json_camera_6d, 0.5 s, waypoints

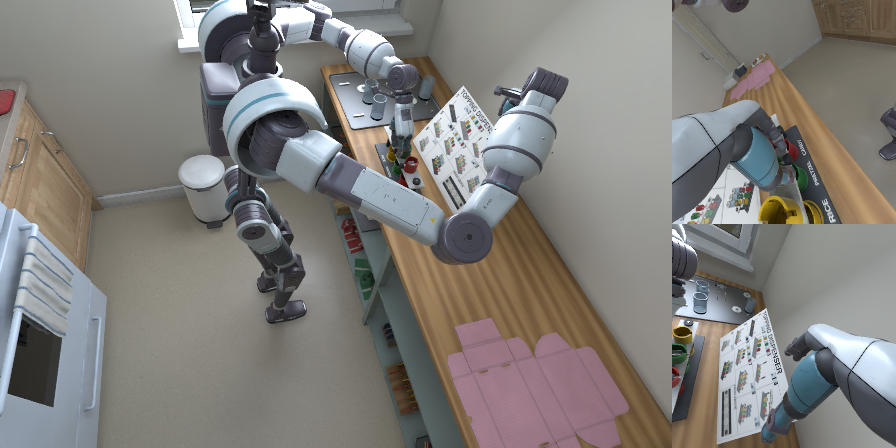R 521 -307 1200, -6 56 82, 34 -77 55, 119, tips 21 -14 152, 30 130 154, 6 130 155. L 230 -286 1444, -5 56 83, -24 -81 53, 17, tips 21 -32 153, 23 -85 155, 9 -54 91. Base. Camera 2012, 7 -56 -83
{"right": {"position": [0.521, -0.307, 1.200], "rotation": [-0.940, -0.310, 0.142, 0.335, -0.766, 0.548], "gripper": 0.119, "thumb": [0.021, -0.014, 0.152], "index": [0.030, 0.130, 0.154], "middle": [0.006, 0.130, 0.155]}, "left": {"position": [0.230, -0.286, 1.444], "rotation": [-0.969, 0.176, -0.173, -0.242, -0.810, 0.534], "gripper": 0.017, "thumb": [0.021, -0.032, 0.153], "index": [0.023, -0.085, 0.155], "middle": [0.009, -0.054, 0.091]}, "base": [0.000, 0.000, 0.000]}

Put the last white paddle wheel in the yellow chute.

{"right": {"position": [0.520, -0.307, 1.200], "rotation": [-0.940, -0.309, 0.143, 0.335, -0.766, 0.548], "gripper": 0.119, "thumb": [0.021, -0.014, 0.152], "index": [0.030, 0.130, 0.154], "middle": [0.006, 0.130, 0.155]}, "left": {"position": [0.229, -0.370, 1.437], "rotation": [-0.969, 0.176, -0.173, -0.242, -0.810, 0.534], "gripper": 0.019, "thumb": [0.021, -0.031, 0.153], "index": [0.023, -0.085, 0.155], "middle": [0.009, -0.054, 0.093]}, "base": [0.000, 0.000, 0.000]}
